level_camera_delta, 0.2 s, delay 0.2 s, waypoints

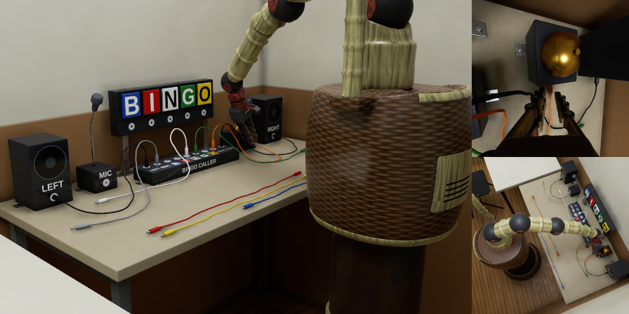R 64 481 1969, 28 88 37, 58 -47 67, 20. Base. Camera 1308, 0 27 96, 100 0 0

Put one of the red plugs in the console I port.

R508474479500511504500 B500500500
